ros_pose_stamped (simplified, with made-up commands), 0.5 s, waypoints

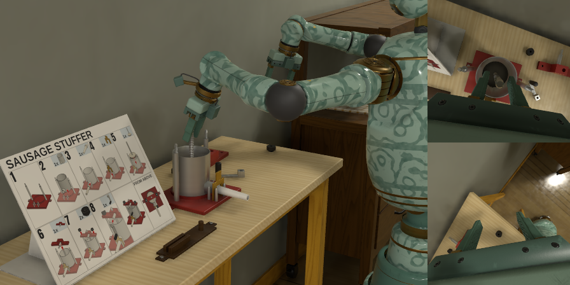R 630 -51 195, 23 13 -96, -39 -90 -21, 71. L 438 526 180, 35 12 -93, 34 -94 0, 38. Base. Camera -857 1685 727, 69 -66 -31, -69 -72 0
right_pose: {position: {x: 0.6300, y: -0.0513, z: 0.1953}, orientation: {x: -0.969, y: 0.209, z: -0.101, w: 0.087}}
right_gripper: {position: 0.0713}
left_pose: {position: {x: 0.4380, y: 0.5262, z: 0.1805}, orientation: {x: -0.967, y: -0.168, z: -0.187, w: 0.032}}
left_gripper: {position: 0.0377}
base: {forward: 0.0000, left: 0.0000, turn_left: 0.000}

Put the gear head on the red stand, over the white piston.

right_pose: {position: {x: 0.6300, y: -0.0515, z: 0.1954}, orientation: {x: -0.969, y: 0.209, z: -0.101, w: 0.087}}
left_pose: {position: {x: 0.4337, y: 0.4905, z: 0.2405}, orientation: {x: -0.960, y: -0.184, z: -0.209, w: -0.027}}
base: {forward: 0.0000, left: -0.0001, turn_left: 0.000}
